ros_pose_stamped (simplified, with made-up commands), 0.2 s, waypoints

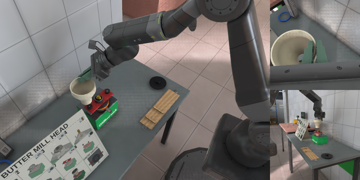R 721 108 258, 61 51 -61, 64 -77 1, 6. Base. Camera 284 482 868, 29 -55 -78, -87 -50 3
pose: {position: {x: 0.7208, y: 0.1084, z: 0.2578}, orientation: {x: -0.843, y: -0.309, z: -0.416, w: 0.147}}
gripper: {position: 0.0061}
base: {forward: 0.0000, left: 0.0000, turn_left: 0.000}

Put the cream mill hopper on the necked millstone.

pose: {position: {x: 0.7002, y: 0.0673, z: 0.2641}, orientation: {x: -0.854, y: -0.275, z: -0.421, w: 0.131}}
gripper: {position: 0.0002}
base: {forward: 0.0002, left: 0.0002, turn_left: 0.000}
